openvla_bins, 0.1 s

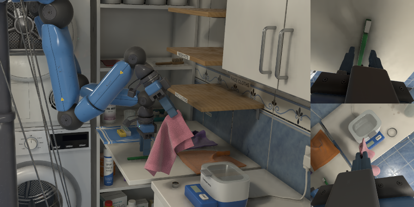R 60 30 1426, 56 82 11, -16 24 -96, 4. L -44 198 1787, -3 97 25, 32 25 -92, 37. Base. Camera 677, 3 -97 -25

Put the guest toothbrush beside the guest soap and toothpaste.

128 128 128 128 128 128 6 128 130 128 128 128 128 101 128 128 128
